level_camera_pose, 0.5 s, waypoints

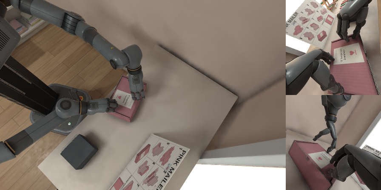R -147 790 266, 46 87 16, 88 -47 3, 15, tips 17 31 123, 25 63 124, 6 62 125, -13 40 67. L -32 782 357, 3 98 21, -16 -20 97, 84, tips 17 3 124, 28 -98 125, 6 -97 125, -17 -96 121. Base. Camera 878, 1 92 38, 100 -1 0
R463698317546587516588453503015t500500500i500500500m500500500r500500500 L492696339503598521484480597084t500500500i500500500m500500500r500500500 B500500500

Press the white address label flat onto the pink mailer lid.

R463695316545588516589454503032t498483503i500500501r500500499 L493693340504597523483478596084t500499500i500500499
